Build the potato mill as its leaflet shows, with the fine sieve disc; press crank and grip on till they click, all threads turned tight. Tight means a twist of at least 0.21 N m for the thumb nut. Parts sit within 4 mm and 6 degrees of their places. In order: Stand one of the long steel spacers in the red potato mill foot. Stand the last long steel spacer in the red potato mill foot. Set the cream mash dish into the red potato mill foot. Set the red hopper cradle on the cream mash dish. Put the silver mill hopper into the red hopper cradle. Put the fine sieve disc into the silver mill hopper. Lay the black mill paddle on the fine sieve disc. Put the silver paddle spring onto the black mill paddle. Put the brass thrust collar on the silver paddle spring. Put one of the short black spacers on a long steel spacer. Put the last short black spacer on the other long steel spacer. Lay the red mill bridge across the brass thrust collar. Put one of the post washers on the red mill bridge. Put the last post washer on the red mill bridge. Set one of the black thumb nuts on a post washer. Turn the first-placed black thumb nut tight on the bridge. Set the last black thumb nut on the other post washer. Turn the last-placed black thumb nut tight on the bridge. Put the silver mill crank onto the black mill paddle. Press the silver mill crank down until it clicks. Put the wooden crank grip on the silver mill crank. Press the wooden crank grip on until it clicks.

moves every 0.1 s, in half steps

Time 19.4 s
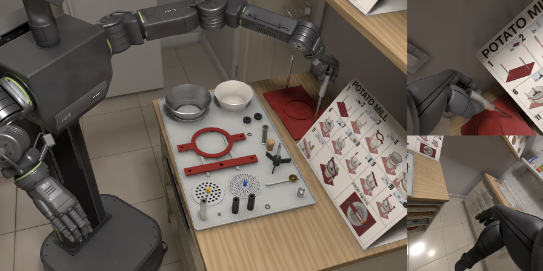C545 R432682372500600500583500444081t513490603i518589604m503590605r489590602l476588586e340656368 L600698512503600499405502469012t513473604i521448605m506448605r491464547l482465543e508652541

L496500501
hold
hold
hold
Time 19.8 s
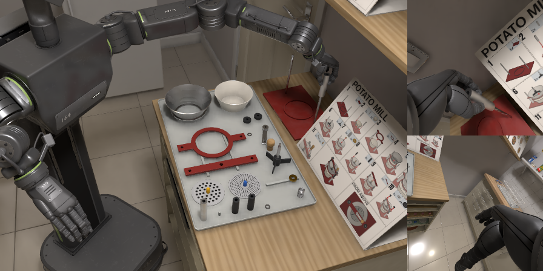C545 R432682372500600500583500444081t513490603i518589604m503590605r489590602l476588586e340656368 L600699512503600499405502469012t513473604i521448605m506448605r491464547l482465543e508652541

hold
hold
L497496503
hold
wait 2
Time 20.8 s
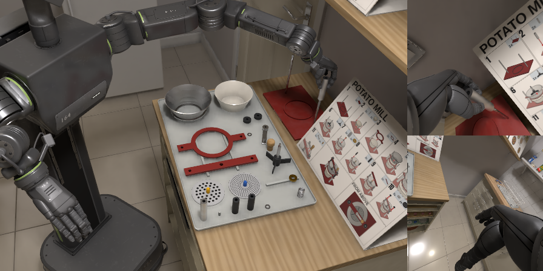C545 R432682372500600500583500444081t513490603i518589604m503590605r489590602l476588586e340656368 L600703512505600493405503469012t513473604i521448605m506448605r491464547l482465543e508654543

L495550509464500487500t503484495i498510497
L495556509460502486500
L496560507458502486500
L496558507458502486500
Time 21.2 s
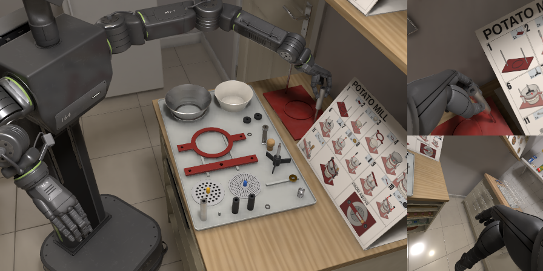C545 R431682372500600500583500444081t513490603i518589604m503590605r489590602l476588586e340656368 L600714513513594469405503469012t514473604i521448606m506449605r491464547l482465543e505660553

L496550505462500487500
L496546505468500488500
L497550503479500492500
L498560501
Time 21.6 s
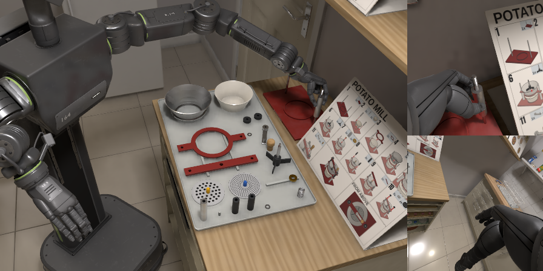C545 R431682372500600500583500444081t513490603i518589604m503590605r489590602l476588586e340656368 L600723513518586453405503469012t514473605i521448606m506449605r491464547l482465543e503666557

L498570499496500499500t502484494i498509496m499506497e509522478
L498572499
L498558499
L498542499
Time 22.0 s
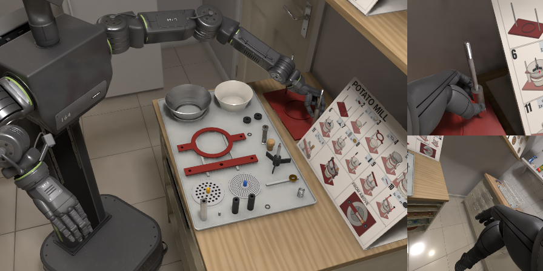C545 R432682372500600500583500444081t513490603i518589604m503590605r489590602l476588586e340656368 L600735513518586452405503469012t513473604i520448605m505449604r491464547l482465543e504670554

L498522501
hold
hold
hold
Lt501487496i499507498m500504499
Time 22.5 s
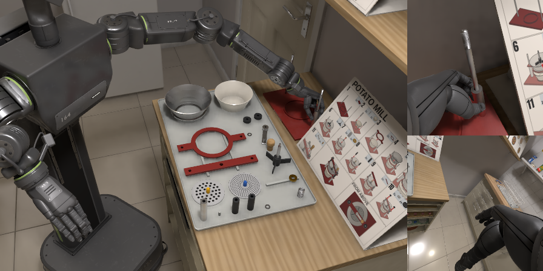C545 R431682372500600500583500444081t513490603i518589604m503590605r489590602l476588586e340656368 L600737513518586452405503469012t513473604i520448605m505449604r491464547l482465543e505671552

L498496499t500496499i500502499m500501500
Lt500501500i500499500m500499500
L497496503t500501500i500499500m500499500
L491488516t500502500i500498500m500498500
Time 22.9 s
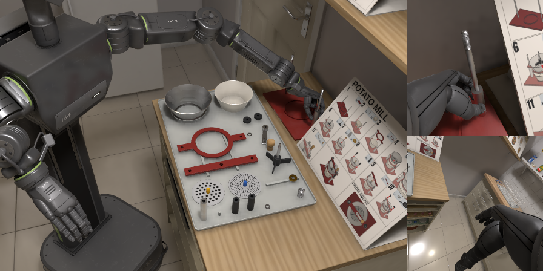C545 R432682372500600500583500444081t513490603i518589604m503590605r489590602l476588586e340656368 L600737513518586452405503469016t513475605i520446605m505448604r491464547l482465543e505671553

L481474534t500502500i500498500m500497500
L461458547502504501500t500506500i500494500m500494500r500501501l500500501
L440444549504508499500t500508500i500493500m500492501r500501504l500501503
L416442523508512500500m500493501r500501503
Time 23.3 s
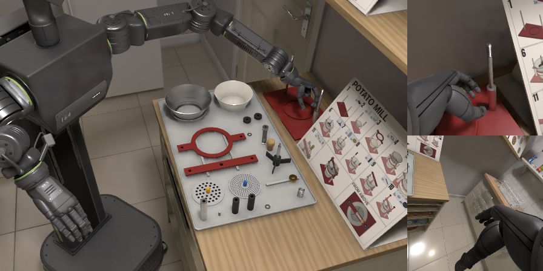C545 R432682372500600500583500444081t513490603i518589604m503590605r489590602l476588586e340656368 L593729521517587453404504471029t513482605i521440605m505441605r491465550l482466545e500667563

L401446489511516499500r500501505l501502504
L397456455511520499500i499498500r500501504l500500503
L399464434513522500500m500499500r500501504
L403474419513524500500r500500502l500500501
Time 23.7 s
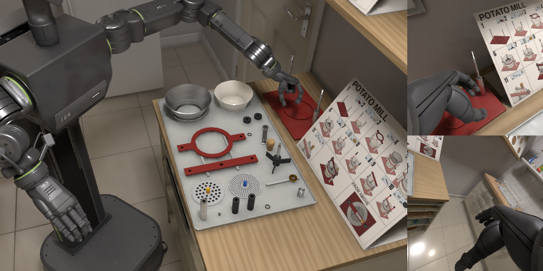C545 R431682372500600500583500444081t513490603i518589604m503590605r489590602l476588586e340656368 L575722514513590458402506482034t513484604i520437605m505438605r492466554l481466548e491664575

L405480411515524500500r500500502l501501502
L408484408515526500500r500500501
L411488405515526500500
L415490402516528501500e526492474
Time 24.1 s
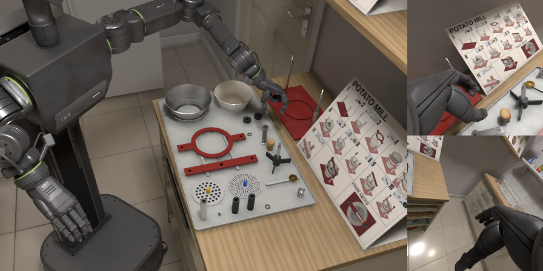C545 R431682372500600500583500444081t513490603i518589604m503590605r489590602l476588586e340656368 L558719498508593465400508498034t513484604i520437605m505438605r492466556l482467550e491664576

L418492398516528501500e536490463
L420494397517528499500e540490451
L422496397517528499500e542494444
L422498397517526499500e545492434
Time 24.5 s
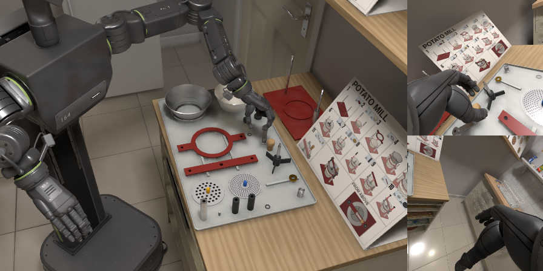C545 R431682372500600500583500444081t513490603i518589604m503590605r489590602l476588586e340656368 L544719479504597475402508516034t513484604i520437605m505438605r492466556l482467550e497663568

L424498398515526500500e546492424
L424500396515526500500e547490414
L425500394515526500500e544490407
L427502395515526498500e541490397
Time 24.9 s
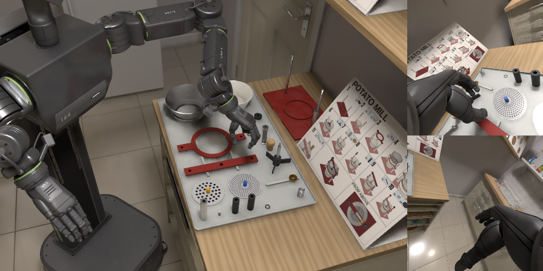C545 R431682372500600500583500444081t513490603i518589604m503590605r489590602l476588586e340656368 L530719461501599484406506532034t513484604i520437605m505438605r492466556l482467550e505661553

L427504395515526498500e535490389
L429504395515524500500
L429506395513522500500
L429506393513520500500e510494374
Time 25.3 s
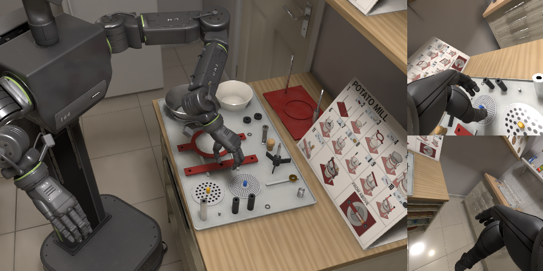C545 R431682372500600500583500444081t513490603i518589604m503590605r489590602l476588586e340656368 L517720442500600493411503546034t513484604i520437605m505438605r492466556l482467550e510660532

L429510395511518499500e500478366
L434510399509516498500e492474374
L440510407506514500500e482470380
L451512427e479480402
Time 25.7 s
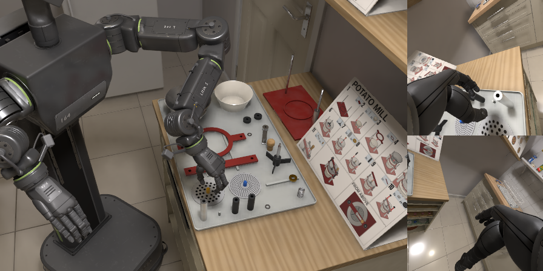C545 R431682371500600500583500444081t513490603i518589604m503590605r489590602l476588586e340656368 L505723424500600500416500555034t513484604i520437605m505438605r492466556l482467550e509656509

L465512450
L483508474
L494504492
hold
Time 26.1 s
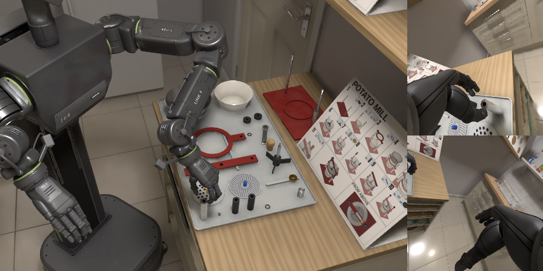C545 R431682371500600500583500444081t513490603i518589604m503590605r489590602l476588586e340656368 L502724419500600500417500555034t513484604i520437605m505438605r492466556l482467550e507655500

hold
hold
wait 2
L501500504
L503500505
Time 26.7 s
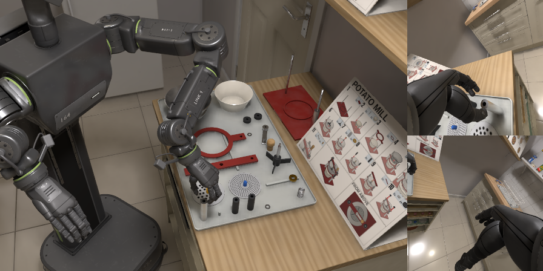C545 R431682371500600500583500444081t513490603i518589604m503590605r489590602l476588586e340656368 L502724419500600499417500555034t513484604i520437605m505438605r492466556l482467550e507655500

hold
hold
hold
L499512504
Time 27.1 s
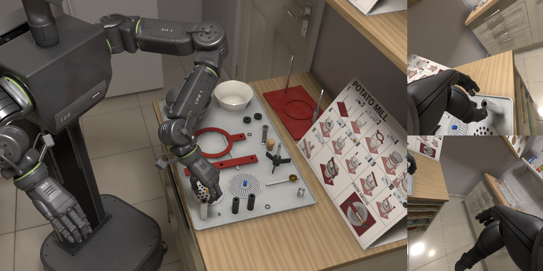C545 R431682371500600500583500444081t513490603i518589604m503590605r489590602l476588586e340656368 L502724419500600499417500555034t513484604i520437605m505438605r492466556l482467550e507655500

L499526504
L499540504
L499546502
L499548502
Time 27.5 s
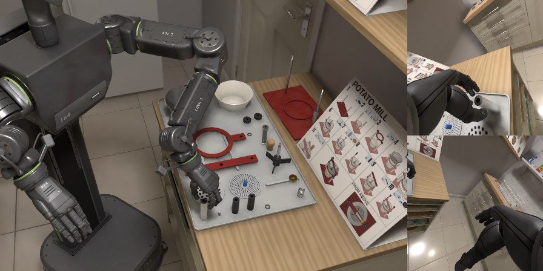C545 R431682371500600500583500444081t513490603i518589604m503590605r489590602l476588586e340656368 L502732419500600500417500555034t513484604i520437605m505438605r492466556l482467550e507659499

L499544502500500500500
L499534504e497516489
L499526504
hold
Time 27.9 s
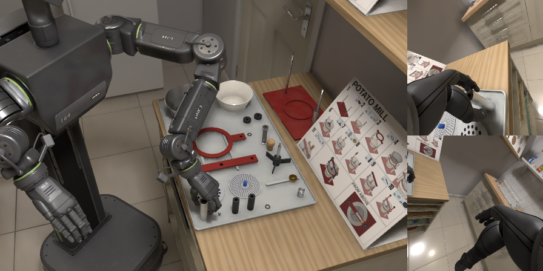C545 R431682371500600500583500444081t513490603i518589604m503590605r489590602l476588586e340656368 L502738419500600500417500555034t513484604i520437605m505438605r492466556l482467550e507663498

hold
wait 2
L499500504t500494500i500505500m500505500
L499502504t500489500i500511500m500511500
Lt500489500i500511500m500511500
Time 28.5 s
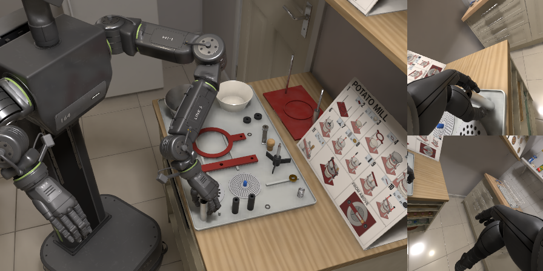C545 R431682371500600500583500444081t513490603i518589604m503590605r489590602l476588586e340656368 L502738419500600500417500555025t513479605i520442605m505442605r492466556l482467550e507663498

L499500502t500495499i500502499m500502499
Lt500500499i500501500m500501500
Lt500496499i500503499m500503499
Lt501489497i499507499m500507498r500500498l500500498
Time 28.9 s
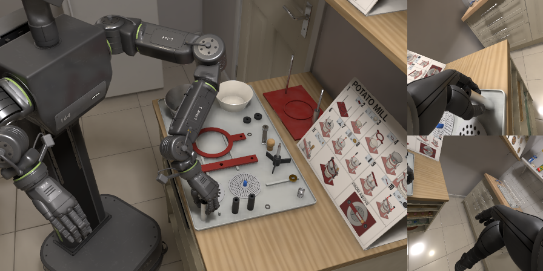C545 R431682371500600500583500444081t513490603i518589604m503590605r489590602l476588586e340656368 L502739419500600500417500555016t513475604i520446605m505447605r492466556l482467550e507663498

Lt502483495i499509498m500509497
Lt502483494r500500497l501500498
Li499509497l501500498
Lr500500498
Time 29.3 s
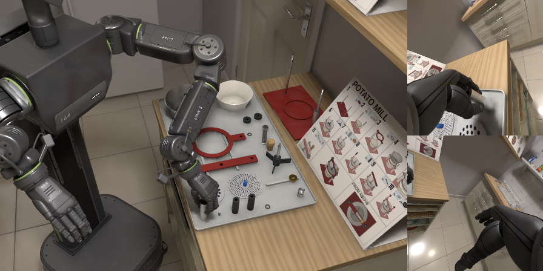C545 R431682371500600500583500444081t513490603i518589604m503590605r489590602l476588586e340656368 L502739419500600500417500555012t513473604i520447605m505449605r492466553l483467548e507663498

Li498510497r500500498l500500498
Lr500500498l500500498
L499496502
L499480504r500500498l500499498
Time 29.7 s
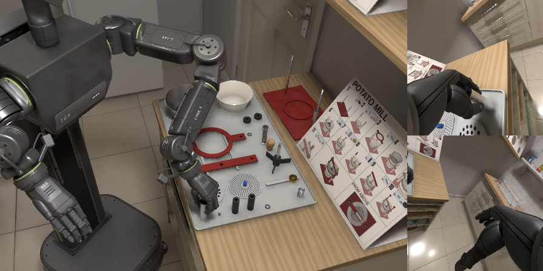C545 R431682371500600500583500444081t513490603i518589604m503590605r489590602l476588586e340656368 L502739419500600500417500555012t513473604i520447606m505449605r492467551l482467545e507663498

L499464504
L502454507
L507454512t501485495r500499498l500499499
L524458532
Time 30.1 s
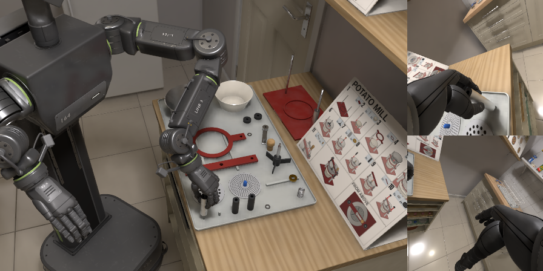C545 R431682371500600500583500444081t513490603i518589604m503590605r489590602l476588586e340656368 L503732420500600500417500555012t513473604i520447606m505449605r492466549l482466544e507660500

L544464557501498498500e513472560
L561464581501494498500e515470584
L571464596500490500500e512472600
L574464601500486500500e507476604
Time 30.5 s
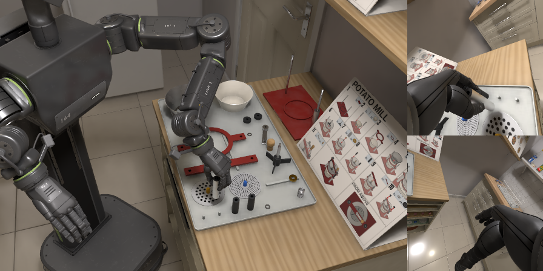C545 R431682371500600500583500444081t513490603i518589604m503590605r489590602l476588586e340656368 L513725432501600500415501553012t513473604i520448606m505449605r492466548l482465543e510654514

L576466604500484500500r500499499e500482604
L575466606500484500500e493484607
L572466607500482500500e488488605
L572466609501482498500e482492597
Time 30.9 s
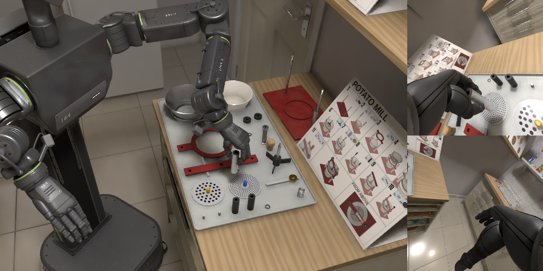C545 R431682371500600500583500444081t513490603i518589604m503590605r489590602l476588586e340656368 L527719450501600499410501544012t513473604i520448606m505449605r492465547l482465543e509651534

L569468610501480498500e477498598
L567468610501480498500e473500590
L567468610501480498500e470504585
L567468610501480498500e466502578
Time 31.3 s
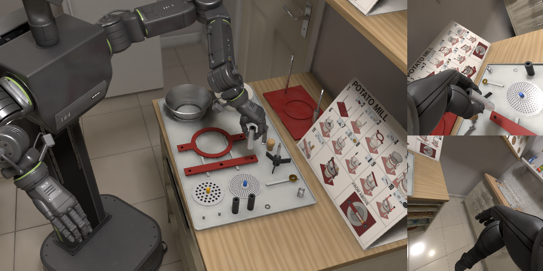C545 R431682372500600500583500444081t513490603i518589604m503590605r489590602l476588586e340656368 L540713470502600499406502533012t513473604i520448606m505449605r492465547l482465543e505651551

L565468611500478500500
L562466613500478500500
L562466613501478498500
L560466614501478498500
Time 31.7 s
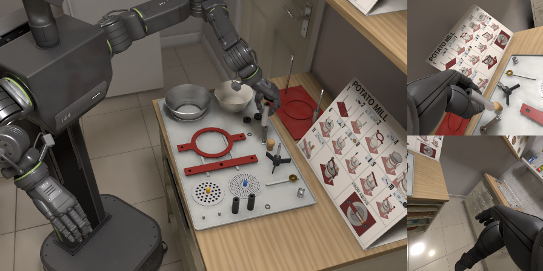C545 R431682372500600500583500444081t513490603i518589604m503590605r489590602l476588586e340657368 L552708490502600499402502520012t513473604i520448606m505449605r492465547l482465543e498653565

L560468614501478498500
L558468615501480498500
L556468615501480498500
L553466616499480498500
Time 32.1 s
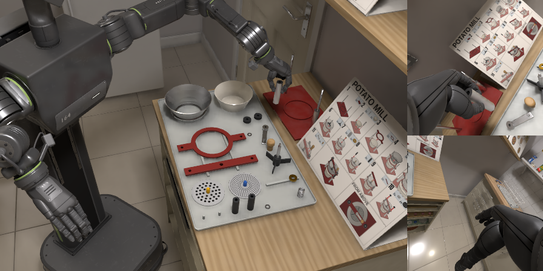C545 R431682372500600500583500444081t513490603i518589604m503590605r489590602l476588586e340657368 L564702511503600499400503507012t513473604i520448606m505449605r492465547l482465543e492656573

L551466617499480498500
L550468619501482498500
L548468621501484498500
L544468619501484498500
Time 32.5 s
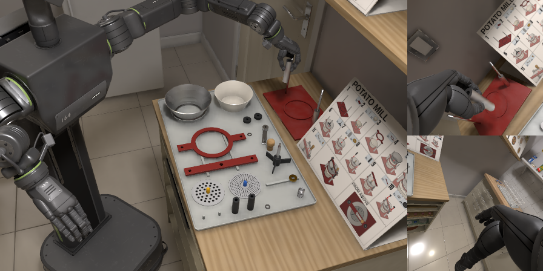C545 R431682372500600500583500444081t513490603i518589604m503590605r489590602l476588586e340656368 L574696532503600498400503496012t513473604i520448606m505449605r492465547l482465543e488658578

L541468621501484498500
L535470619501486498500
L531474612501490498500
L523484592
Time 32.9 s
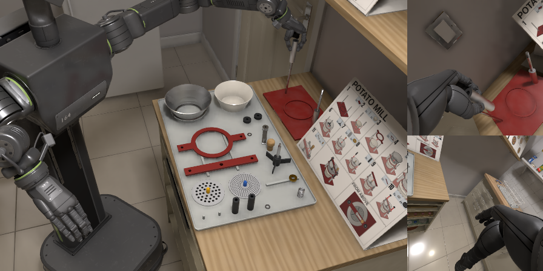C545 R432682372500600500583500444081t513490603i518589604m503590605r489590602l476588586e340656368 L581691553504600498401503487012t513473604i520448606m505449605r492465547l482465543e487659580

L514492567
L506496537
hold
hold
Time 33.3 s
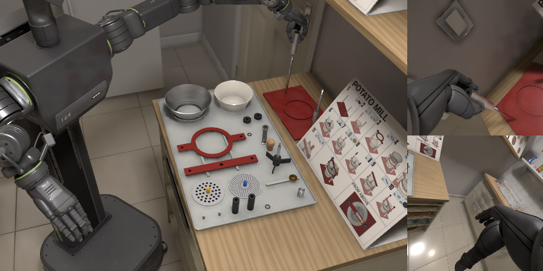C545 R432682372500600500583500444081t513490603i518589604m503590605r489590602l476588586e340656368 L583691562504600498401504486012t513473604i520448606m505449605r492465547l482465543e486659580

hold
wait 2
L496498499
L495498496
hold
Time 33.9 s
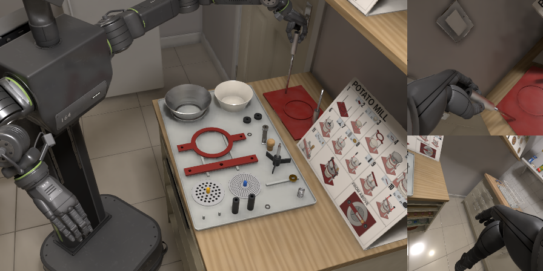C545 R432682372500600500583500444081t513490603i518589604m503590605r489590602l476588586e340656368 L583691562504600499401504486012t513473604i520448606m505449605r492465547l482465543e486659580

hold
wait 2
L498498499498500501500
L498502501
L498506501498498501500
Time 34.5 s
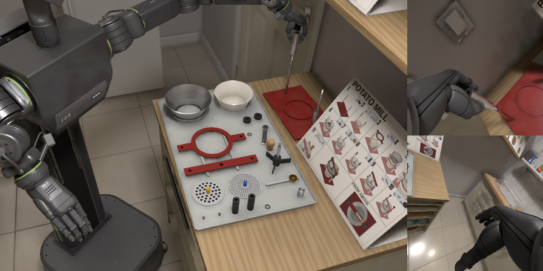C545 R432682372500600500583500444081t513490603i518589604m503590605r489590602l476588586e340656368 L583691562504600498401503486012t513473604i520448606m505449605r492465547l482465543e486659580

L498508501
L498510501
L498510501
L498512501
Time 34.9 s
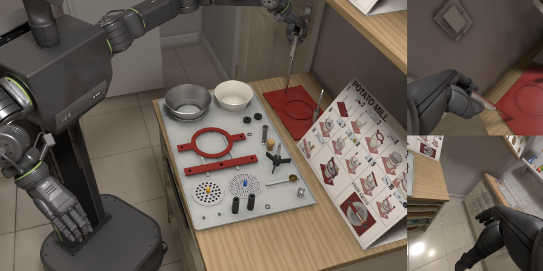C545 R432682372500600500583500444081t513490603i518589604m503590605r489590602l476588586e340656368 L583693562503600497401503485012t513473604i520448606m505449605r492465547l482465543e486659580

L498510499
L498510499
L496510499
L498512499
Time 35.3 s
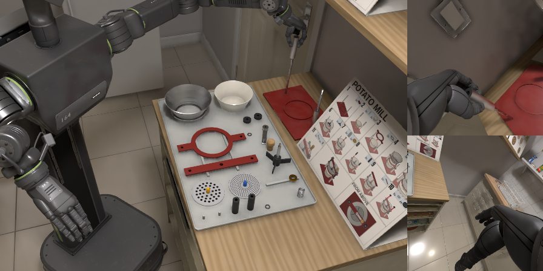C545 R432682372500600500583500444081t513490603i518589604m503590605r489590602l476588586e340656368 L583695562503600497401503485012t513473604i520448606m505449605r492465547l482465543e486660580

L500510500
L498508499
L495504503
L494500500
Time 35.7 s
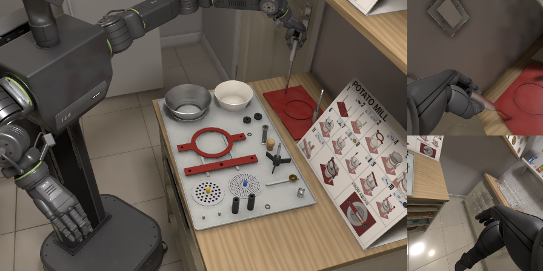C545 R432682372500600500583500444081t513490603i518589604m503590605r489590602l476588586e340656368 L583697562503600497401503485012t513473604i520448606m505449605r492465547l482465543e486660580

L494498498
L497498497
L501500498
L500500500
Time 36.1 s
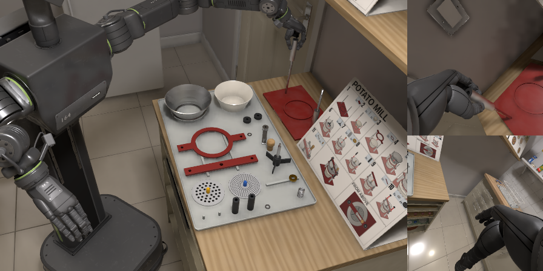C545 R432682372500600500583500444081t513490603i518589604m503590605r489590602l476588586e340656368 L583698562503600497401503485012t513473604i520448606m505449605r492465547l482465543e486660580

L498502501
L496502501
hold
hold
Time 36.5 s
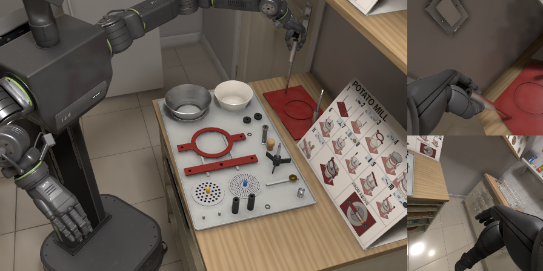C545 R432682372500600500583500444081t513490603i518589604m503590605r489590602l476588586e340656368 L583698562503600497401503485012t513473604i520448606m505449605r492465547l482465543e486660580

hold
L498510499494500498500t500484494i499510496m500506498r499499500
L498524501490502497500
L497536503480502496500
L496544505472502496500
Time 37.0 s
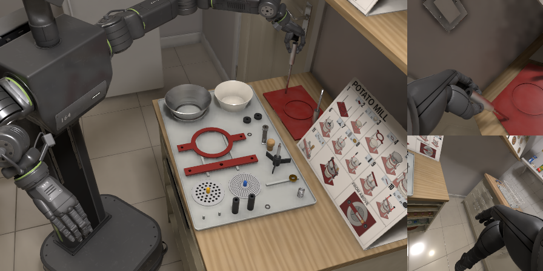C545 R432682372500600500583500444081t513490603i518589604m503590605r489590602l476588586e340656368 L583702562504600492401503486012t511473604i520448605m506449605r491464547l482465543e485661581

L496550507462500495500
L496556507458500494500
L496558507456500493500t503484495i498509497m499507497
L498556508457502491500
